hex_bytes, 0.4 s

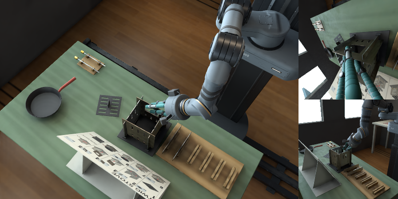R 44 1061 554, -60 72 36, 79 60 12, 22. Base. Camera 1960, 3 87 49, 100 -3 0

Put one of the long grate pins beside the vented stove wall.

85276D74F800800800D47800800800
